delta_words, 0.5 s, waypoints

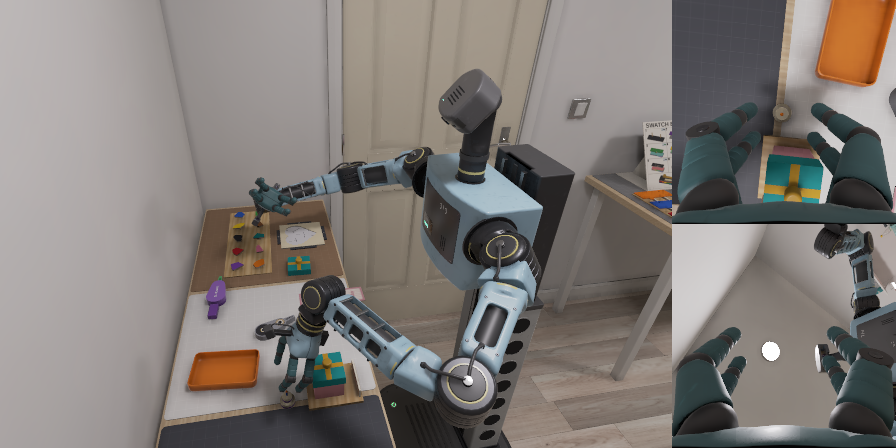R -177 535 1030, 30 -51 -80, 82 57 -5, 89, tips 19 -53 131, 19 53 131, -19 53 131, -19 -53 131. L -111 746 601, -37 93 -10, -26 0 97, 55, tips 19 36 131, 19 -35 131, -19 -35 131, -19 36 131. Base. Camera 841, -1 52 85, 100 1 0

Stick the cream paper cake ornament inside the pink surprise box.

R right 0 tipaway 0 open 1t500500500i500500500m500500500r500500500 L left 12 down 39 near 6 ccw 1 close 26t500486497i500519495m500519495r500481495 B500500500
